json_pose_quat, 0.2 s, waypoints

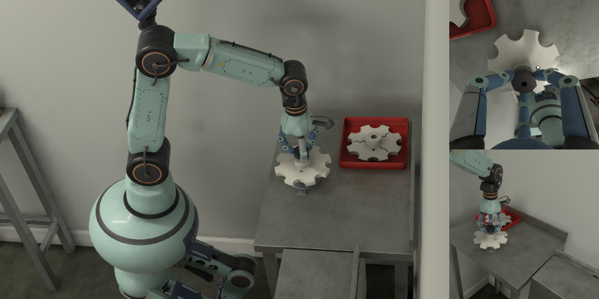R 383 76 105, 0 0 -100, -67 -74 0, 37, tips 0 -26 146, 23 14 146, -23 14 146. Camera 685 -1325 1425, -26 70 -66, 96 21 -16
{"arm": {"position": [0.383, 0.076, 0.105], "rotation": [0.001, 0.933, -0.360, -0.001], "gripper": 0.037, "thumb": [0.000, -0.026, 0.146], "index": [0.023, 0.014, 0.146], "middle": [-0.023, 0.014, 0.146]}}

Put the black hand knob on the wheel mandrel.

{"arm": {"position": [0.383, 0.077, 0.103], "rotation": [0.002, 0.934, -0.357, -0.003], "gripper": 0.044, "thumb": [0.000, -0.031, 0.146], "index": [0.027, 0.016, 0.146], "middle": [-0.027, 0.016, 0.146]}}
